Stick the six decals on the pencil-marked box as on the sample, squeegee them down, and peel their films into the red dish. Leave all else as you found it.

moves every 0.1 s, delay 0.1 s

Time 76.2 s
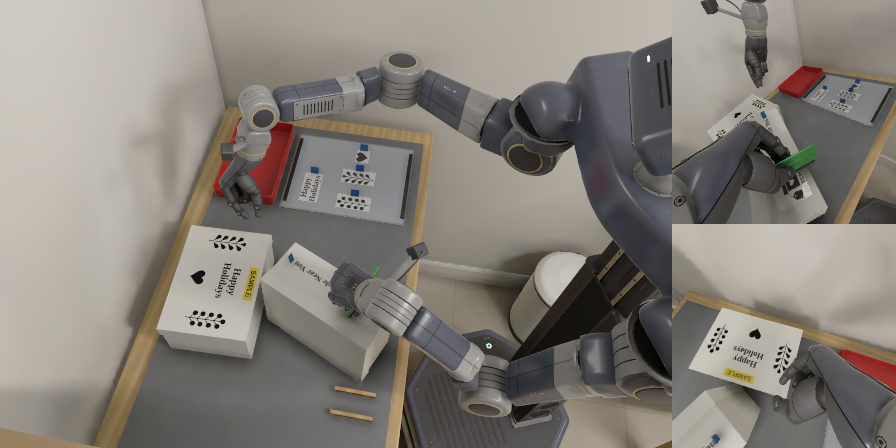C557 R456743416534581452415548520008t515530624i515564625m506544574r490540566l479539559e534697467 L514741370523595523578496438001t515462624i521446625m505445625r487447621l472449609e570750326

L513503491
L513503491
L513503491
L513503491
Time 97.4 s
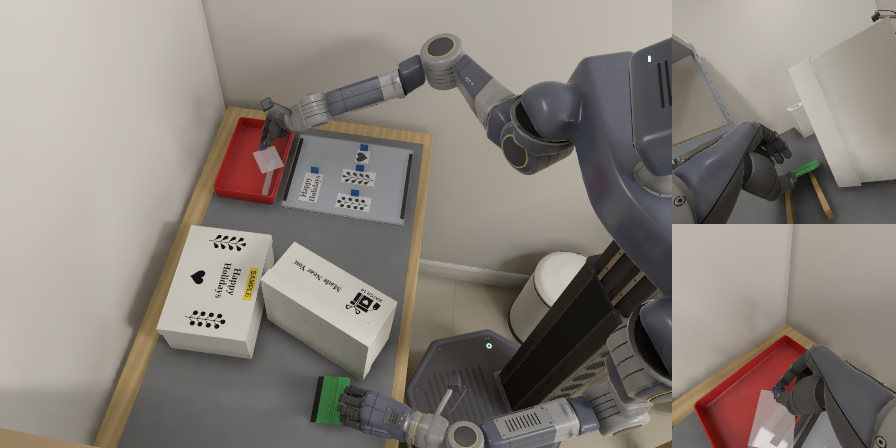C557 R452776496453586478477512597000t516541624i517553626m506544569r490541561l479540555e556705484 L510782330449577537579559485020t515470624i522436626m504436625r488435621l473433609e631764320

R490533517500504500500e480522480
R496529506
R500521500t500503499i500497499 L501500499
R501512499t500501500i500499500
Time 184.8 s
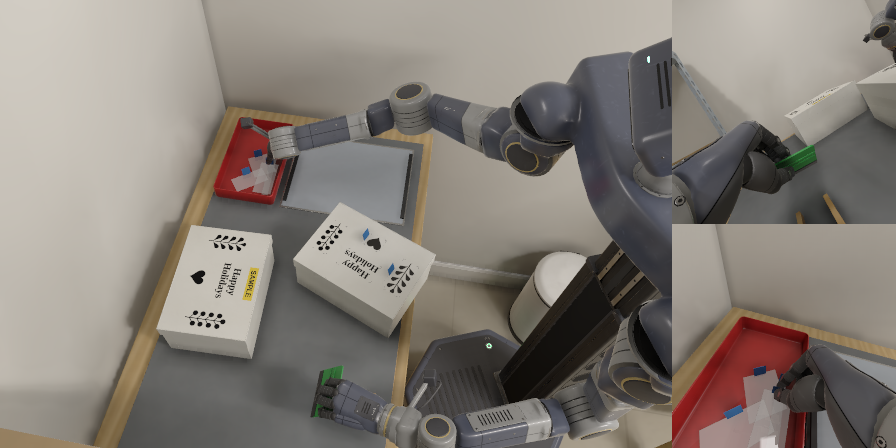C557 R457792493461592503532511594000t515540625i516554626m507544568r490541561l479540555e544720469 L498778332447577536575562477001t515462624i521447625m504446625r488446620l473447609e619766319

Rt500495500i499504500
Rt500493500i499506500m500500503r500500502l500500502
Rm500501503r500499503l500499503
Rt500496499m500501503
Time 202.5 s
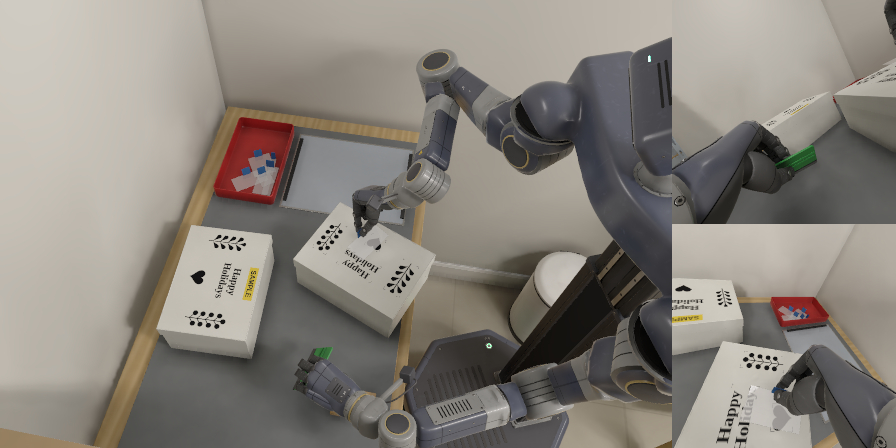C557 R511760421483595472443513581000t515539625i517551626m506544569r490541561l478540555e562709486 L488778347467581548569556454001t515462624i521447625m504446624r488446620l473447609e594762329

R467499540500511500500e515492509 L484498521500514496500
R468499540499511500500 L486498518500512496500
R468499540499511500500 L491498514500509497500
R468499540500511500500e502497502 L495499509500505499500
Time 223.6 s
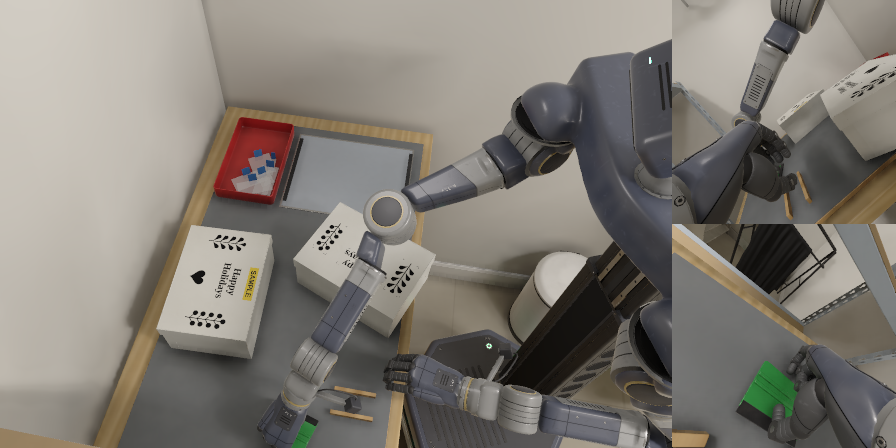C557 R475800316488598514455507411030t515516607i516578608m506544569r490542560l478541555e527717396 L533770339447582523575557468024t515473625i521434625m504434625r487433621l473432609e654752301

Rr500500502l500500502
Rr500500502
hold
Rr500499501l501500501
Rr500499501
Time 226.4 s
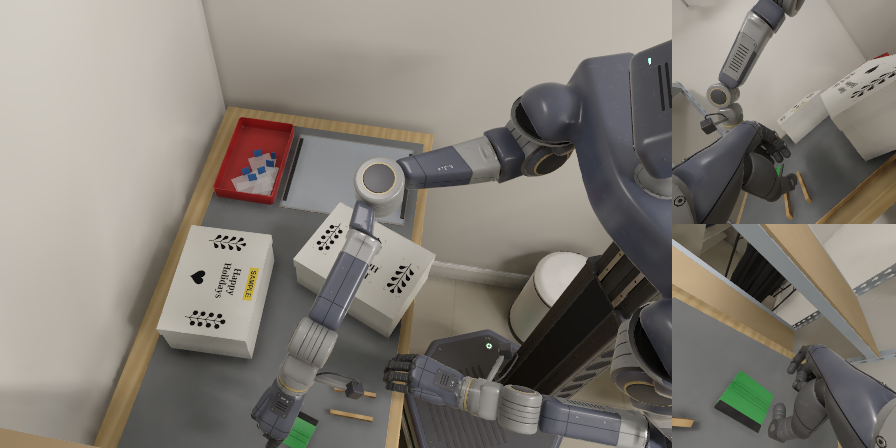C557 R475776316488598514455507411029t516517607i516578607m506544574r490540566l478539559e521702402 L533770339447582523575557468024t515473625i521434625m504434625r487433621l473432609e654753301

done
